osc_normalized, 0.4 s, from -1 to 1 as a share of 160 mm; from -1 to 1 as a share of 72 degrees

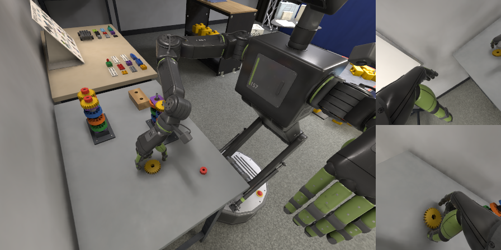R 564 -20 29, 1 7 -100, 99 -11 0, 49, tips 15 3 124, 15 91 125, 6 44 74, -10 40 66, -22 39 59. L 417 327 309, 0 0 -100, -100 0 0, 96, tips 15 12 123, 21 -106 124, 4 -106 125, -13 -107 122, -28 -104 102. Base. Camera 669 310 565, -42 -57 -71, -84 53 7

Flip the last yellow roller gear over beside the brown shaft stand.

[-0.001, 0.006, -0.085, 0.000, 0.000, 0.000, -0.03, 0.000, 0.000, 0.000, 0.000, 0.000, 0.000, 0.000, 0.000, 0.000, 0.000, 0.000, 0.000, 0.000, 0.000, 0.000, 0.000, 0.000, 0.000, 0.000, 0.000, 0.000, -1.00, 0.000, 0.000, 0.000, 0.000, 0.000, 0.000, 0.000, 0.000, 0.000, 0.000, 0.000, 0.000, 0.000, 0.000, 0.000, 0.000, 0.000, 0.000]
